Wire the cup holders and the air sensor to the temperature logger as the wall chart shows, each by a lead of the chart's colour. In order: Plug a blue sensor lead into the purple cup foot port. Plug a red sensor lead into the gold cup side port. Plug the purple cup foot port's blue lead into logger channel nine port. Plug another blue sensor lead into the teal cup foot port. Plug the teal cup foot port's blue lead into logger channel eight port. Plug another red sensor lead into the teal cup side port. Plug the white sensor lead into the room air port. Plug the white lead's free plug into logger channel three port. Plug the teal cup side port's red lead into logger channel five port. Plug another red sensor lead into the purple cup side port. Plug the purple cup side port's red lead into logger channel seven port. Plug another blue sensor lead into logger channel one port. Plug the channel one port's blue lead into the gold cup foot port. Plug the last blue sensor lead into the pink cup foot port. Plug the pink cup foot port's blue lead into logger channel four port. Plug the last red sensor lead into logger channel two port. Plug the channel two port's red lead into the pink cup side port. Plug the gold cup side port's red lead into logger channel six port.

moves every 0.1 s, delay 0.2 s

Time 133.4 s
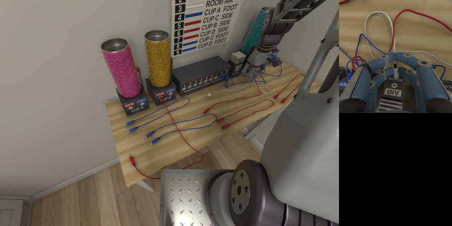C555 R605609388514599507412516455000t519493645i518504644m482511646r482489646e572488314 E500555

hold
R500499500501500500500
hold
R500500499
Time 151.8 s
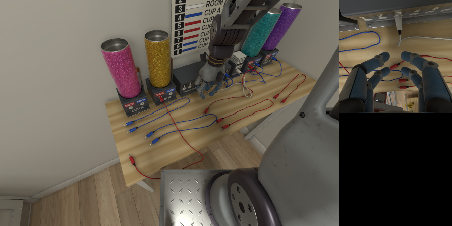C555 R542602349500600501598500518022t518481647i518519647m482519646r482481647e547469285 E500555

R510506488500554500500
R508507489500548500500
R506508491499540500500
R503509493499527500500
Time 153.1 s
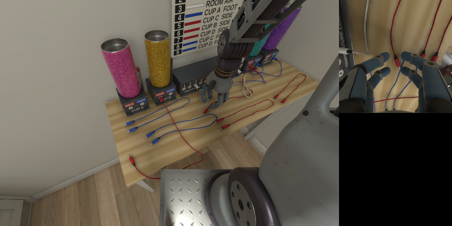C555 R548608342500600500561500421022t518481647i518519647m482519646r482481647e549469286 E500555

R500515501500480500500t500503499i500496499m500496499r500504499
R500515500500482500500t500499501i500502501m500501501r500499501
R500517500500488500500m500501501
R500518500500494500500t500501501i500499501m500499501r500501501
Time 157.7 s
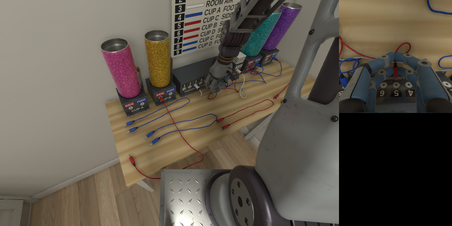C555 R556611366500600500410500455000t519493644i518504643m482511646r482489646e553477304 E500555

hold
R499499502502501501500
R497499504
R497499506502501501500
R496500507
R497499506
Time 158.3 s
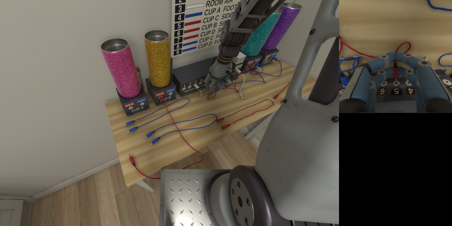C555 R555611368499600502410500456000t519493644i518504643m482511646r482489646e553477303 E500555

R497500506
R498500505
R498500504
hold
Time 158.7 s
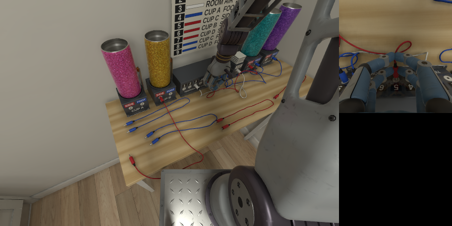C555 R554611370499600502410500457000t519493644i518504643m482511646r482489646e552478305 E500555

R499500502
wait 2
R499500503
R498501505t499519489i500475484m500467480r500533480
R497501508t499520489i500473483m500466479r500534479
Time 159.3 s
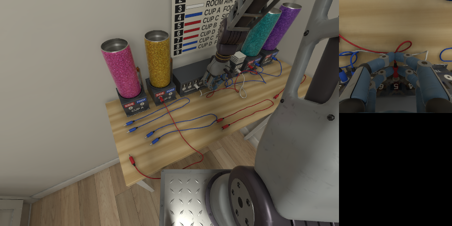C555 R554611371499600502410500457000t519493644i518504643m482511646r482489646e552478305 E500555

R496500508r500535479
R495499510
R495499511t499520488i500473482
Rr500535478
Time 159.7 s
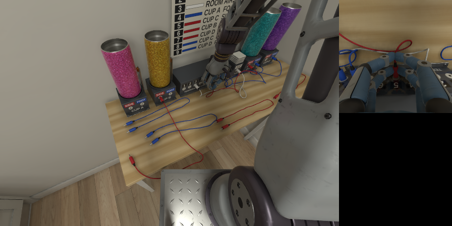C555 R553611373499600502410500457000t519494645i518504643m482511646r482489646e552479307 E500555

Rm500466479
R500500502
R501500499
R501500498
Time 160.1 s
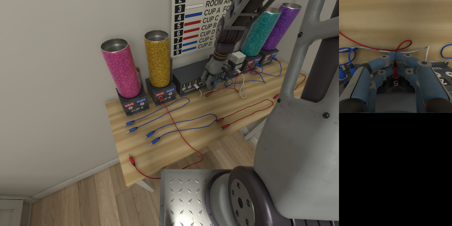C555 R553611373499600502410500457000t519494645i518504643m482511646r482489646e551479307 E500555

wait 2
Ri500473483r500535479
Rt500513493i500481489m500474486r500526486
R500500500t500500499i500498499m500492496r500509496
Rt499491502i500511503m500505501r500496501
Rt499489502i500514503m500506501r500494501
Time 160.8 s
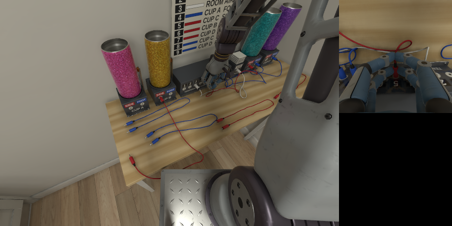C555 R553611372499600503410500457000t519493645i518504644m482511646r482489646e552479306 E500555

Rt499490502i500514503m500506501r500494501
Rt500496500i500507501r500496500
Ri500501500m500501500r500499500
Rt500501500i500499500
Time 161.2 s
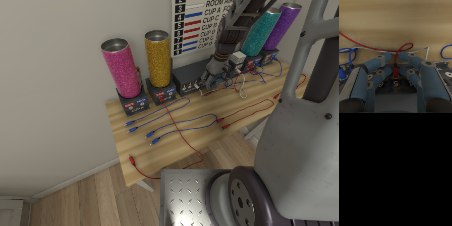C555 R553611372499600502410500457019t518482647i518517647m482517647r482483647e552479306 E500555

hold
R501499500
R503493498500503500500
R507487495500508500500t500498500i500502500m500502500r500498500
R510485492500519500500
R513488492499531501500
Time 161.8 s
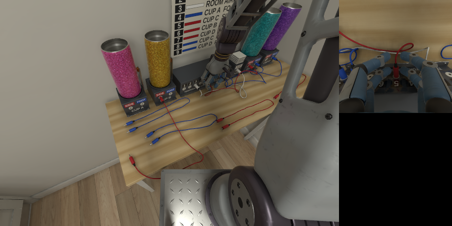C555 R554609372499600502409500459019t518483647i518517647m482517647r482483647e552478304 E500555

R518490492499543501500
R523492492499550501500
R528493493499554501500
R531495494499555501500
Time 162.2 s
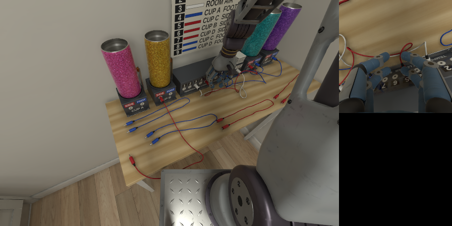C555 R560605369499600502400499505023t518481647i518519647m482519647r482481647e555475299 E500555

R534496496499555501500
R536496497500555501500
R539498498500555501500
R542498498499555500500
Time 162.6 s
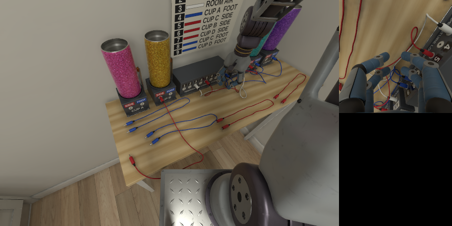C555 R573602367499600501432498573023t518481647i518519647m482519647r482481647e560475297 E500555

R544499499499555500500
R546499499499555500500
R548500499500555500500
R549501499500555500500
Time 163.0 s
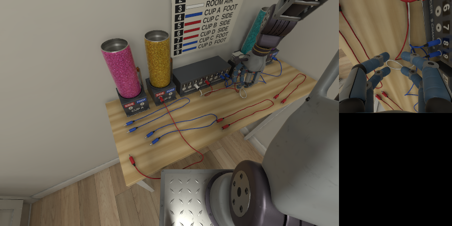C555 R590602366499600501502499600023t518481647i518519647m482519647r482481647e568476298 E500555

R549501498500555500500
R550501497500555500500
R551501496500555500500
R551502495500555500500
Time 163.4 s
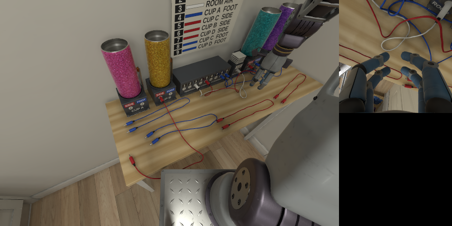C555 R610602366500600501571500570023t518481647i518519647m482519647r482481647e577480300 E500555

R549503494500555500500
R547504493499555500500
R544505492499554500500
R541506491500553500500
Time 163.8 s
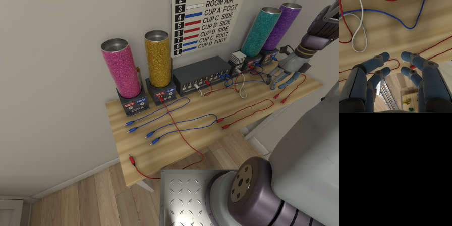C555 R630603364499600501600501501023t518481647i518519647m482519647r482481647e588484301 E500555

R532506491500547499500
R524507493500538499500
R515508496500524499500
R510510497500513500500
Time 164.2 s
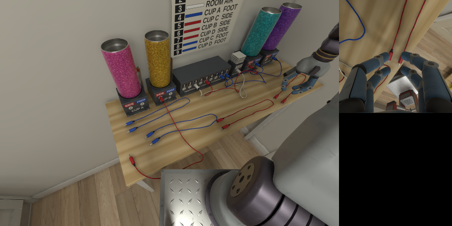C555 R645605361500600500577500436023t518481647i518519647m482519647r482481647e595488301 E500555

R504507499500505500500
hold
hold
R500509498500500500500t500502500i500498500m500498500r500502500
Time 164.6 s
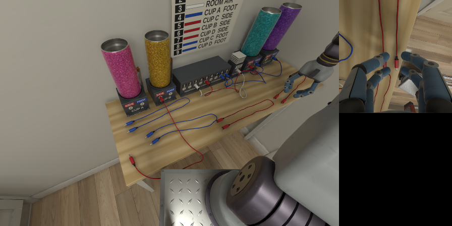C555 R648608360500600500565500424023t518481647i518519647m482519647r482481647e597490302 E500555

R499518497500501500500t500503499i500496498m500495498r500505498
R499525496500502500500t500507497i500489496m500488496r500512496
R499523497t500502500i500498500m500498500r500502500
R500519499t500502501i500499501m500498501r500502501
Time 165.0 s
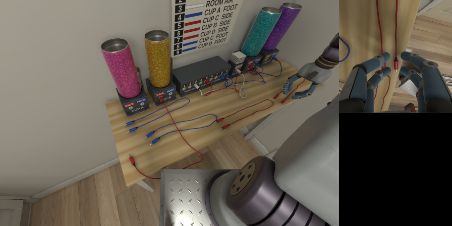C555 R648613359500600500564500423018t518483646i518517646m482516646r482484646e599492303 E500555

R500514500t500501502i500500502m500500502r500500502
R500508500t500501501i500500501m500501501r500499501
Rt500504498i500494497m500493497r500507497
Rt500511494i500484492m500483492r500517492
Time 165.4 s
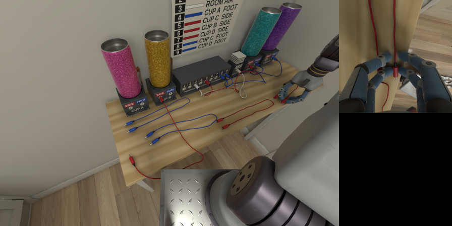C555 R648619358500600500563500423011t518486647i518514646m482513646r482487646e601494305 E500555

Rt500517491i500476487m500474486r500526486
Rt500514493i500480489m500474486r500526486
R500502500i500482491m500474487r500527487
hold
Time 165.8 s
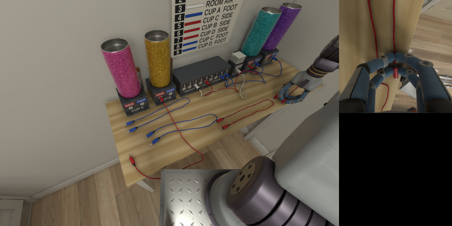C555 R648620358500600500563500423000t518493643i518505642m482511645r482489645e601494305 E500555

R500501500m500474487
R500494501500499499500t500512494i500482490m500473486r500527486
R500485503500497499500
R500480506500488499500
R500481510500477499500
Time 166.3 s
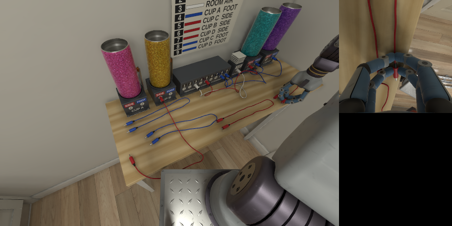C555 R648618359500600500564500423000t518494643i518504642m482511645r482489645e600493305 E500555

R498482515500465499500
R497481519500456498500
R497481522500450498500
R497484523500447497500
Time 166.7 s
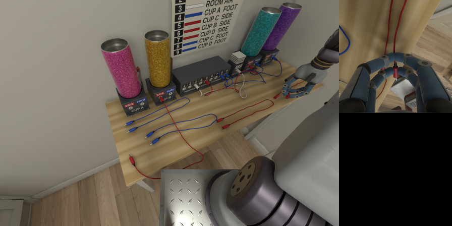C555 R648611363501600501587499451000t518494643i518504642m482511645r482489645e597491305 E500555

R497486524499446497500
R498489524499446497500
R499491523498447497500
R499493523498447497500
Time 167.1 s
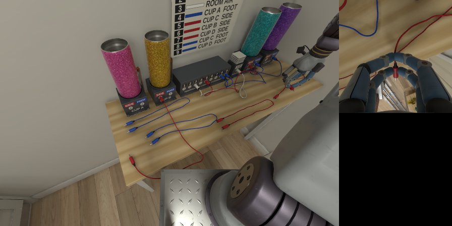C555 R647605371504600502599496513000t518494643i518504642m482511645r482489645e595491307 E500555

R500495523498447497500
R502497521497447497500
R503497521497446496500
R504499521497446496500
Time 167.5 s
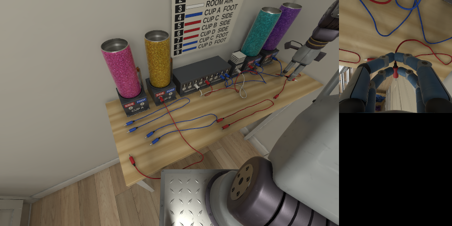C555 R647601382506600504556494582000t518493643i518504642m482511645r482489645e594495312 E500555

R506500520497447496500
R507502520496447495500
R508503521496446495500
R509504522495446495500
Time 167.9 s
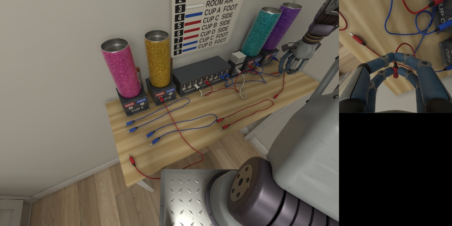C555 R648601390508600505485497599000t518493643i518504642m482511645r482489645e595500316 E500555

R510506522495447495500
R511507523495447495500
R512508523494447495500
R512509524494447494500
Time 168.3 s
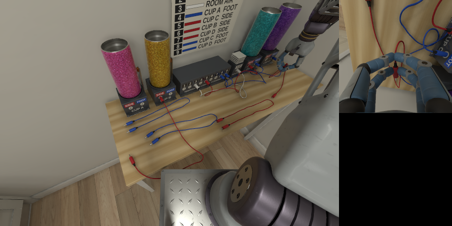C555 R652603399511599506422505562000t518493643i518504642m482511645r482489645e597508322 E500555

R510510524494448494500
R509510524494451494500
R506510521495459495500
R503509517496469496500
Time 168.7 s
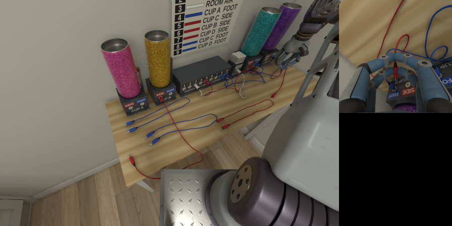C555 R657607409514599506401514493000t518493643i518504642m482511645r482489645e600519329 E500555

R500509514498482498500
R498509513499492499500
R498506509
hold
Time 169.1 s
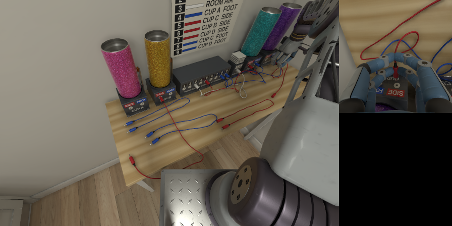C555 R657610416515599507412517456000t518493643i518504642m482511645r482489645e600527333 E500555

hold
hold
R498500502
R497500504
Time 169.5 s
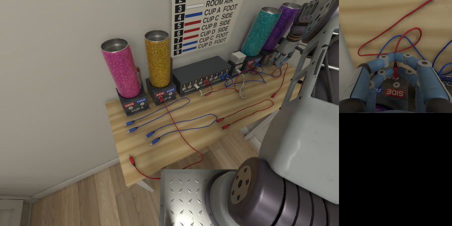C555 R657611417516599507412517456000t518493643i518504642m482511645r482489645e600528333 E500555

R496500506
R497500506
R496500507
R497500506
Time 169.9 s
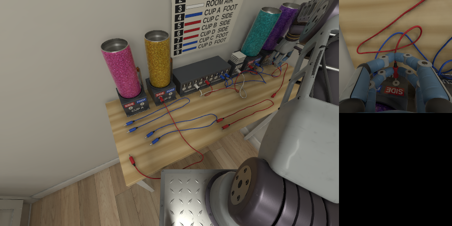C555 R656611419516599507412517456000t518493643i518504642m482511645r482489645e600529334 E500555

R497499506
R498500504
hold
R499500502
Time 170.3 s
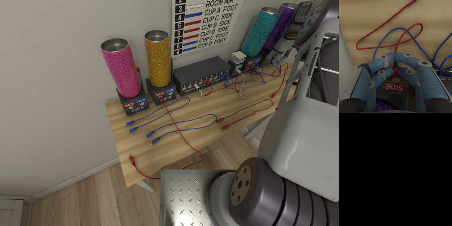C555 R655611421516599507412517456000t518493643i518504642m482511645r482489645e599532336 E500555

hold
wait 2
R498500503t500517491i500477486m500468481r500532481
R497500505t500518490i500476485m500467480r500534480
R496500508m500466480
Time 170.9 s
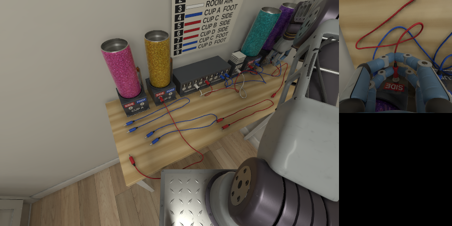C555 R655611422516599507412517456000t518493643i518504642m482511645r482489645e599532336 E500555

R496500508
R495500510r500534479
R494500510i500475485m500466479
Rm500465479
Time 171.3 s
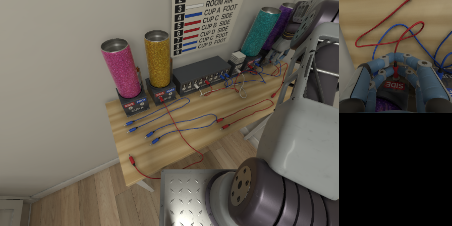C555 R654611423516599507412517456000t518494644i518503642m482511646r482489646e599535337 E500555

hold
R498500502i500475484
R500500498t500518489r500534479
R500500498
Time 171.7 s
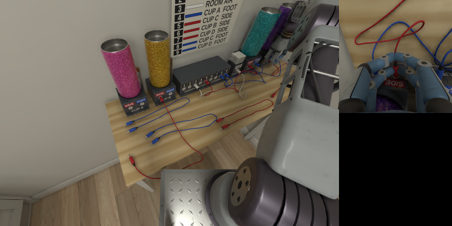C555 R653611424516599507412517456000t518494644i518503643m482511646r482490645e599535338 E500555

R500501499
hold
hold
Rt500516491i500478486m500469481r500532481
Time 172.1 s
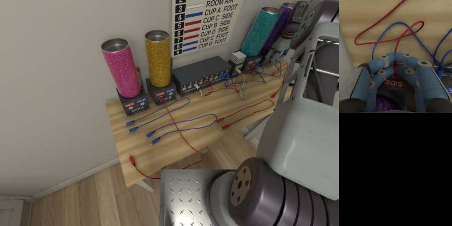C555 R654611423516598507412517456000t518494644i518503642m482510646r482489646e599534337 E500555

Rt500506497i500491495m500483491r500518491
Rt500494502i500507503m500500499r500501499
R499499500500501500500t500490503i500513504m500507501r500494501
R499494496500503500500i500514504m500507501r500494500
R498487491501508501500t500496501i500508502m500505501r500497500
R496485487503518502500t500496500i500505500m500504500r500496500
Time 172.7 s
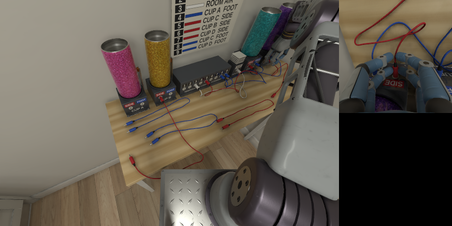C555 R653611423516599507411517457013t518485646i518513646m482515646r482484646e598532336 E500555

R493488485504529503500i500503500
R489491482505541504500m500502500
R487492478506549505500
R486493477507552506500
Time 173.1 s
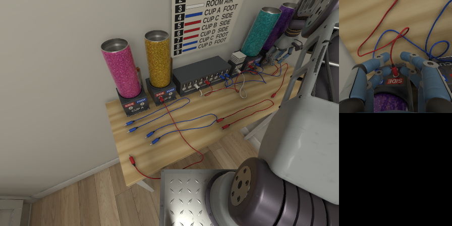C555 R651606417515599506401515494021t518481646i518518646m482519646r482481646e597521332 E500555

R486495476506553506500
R486496477506554505500
R486497477505554505500
R488497478505553505500
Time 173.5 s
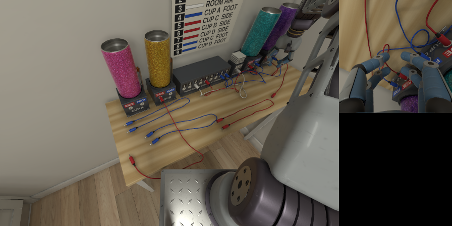C555 R645603407512599506423506563022t518481646i518519646m482519647r482481646e594509326 E500555

R489498478505553505500
R490498478504554505500
R491498478504554505500
R493499478503554504500
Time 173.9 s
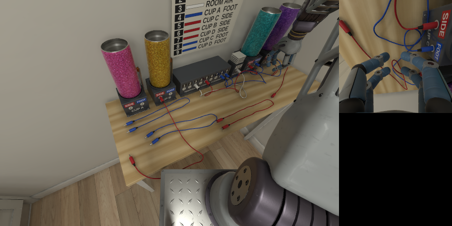C555 R640602398509599504486497599022t518481646i518519646m482519647r482481646e591501320 E500555

R495499478503554504500
R497501478503554504500
R498501477503554504500
R498501477502554503500
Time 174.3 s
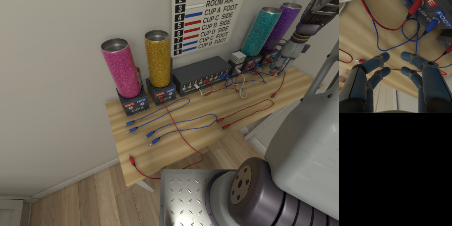C555 R638602389506600503558494581022t518481646i518519646m482519647r482481646e590496315 E500555

R500501477501554503500
R501502476501554503500
R502503476501554503500
R502505476501554503500
